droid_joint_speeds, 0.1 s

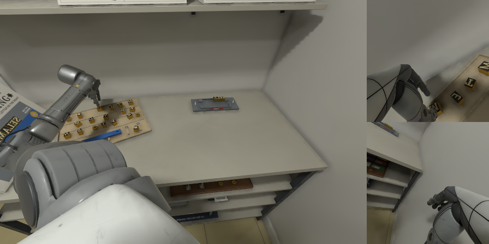R joints 9 37 9 143 52 -104 12, 468 -332 912, 0 0 -100, 91 42 0, 104, tips 9 -10 133, 25 112 135, 6 113 135, -11 113 131. L joints -33 56 49 89 45 -70 32, 199 911 868, 0 0 -100, -42 -91 0, 18, tips 15 -27 134, 16 -75 135, 7 -47 80, -11 -43 71. Torso joints 669. Base. Head 50 43. Camera 104 65 1373, 47 56 -68, 77 -64 0

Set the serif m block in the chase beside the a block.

[0.00, 0.00, 0.00, 0.00, 0.00, 0.00, 0.00, 0.00, 0.000, 0.000, 0.000, 0.000, 0.000, 0.000, 0.000, 0.000, 0.000, 0.000, 0.000, 0.000, 0.03, -0.04, -0.05, -0.07, -0.03, 0.09, -0.04, 0.83, 0.000, 0.000, 0.000, 0.000, 0.000, 0.000, 0.000, 0.000, 0.000, 0.000, 0.000, 0.000, 0.001, 0.000, 0.000, 0.00, 0.00, 0.00]
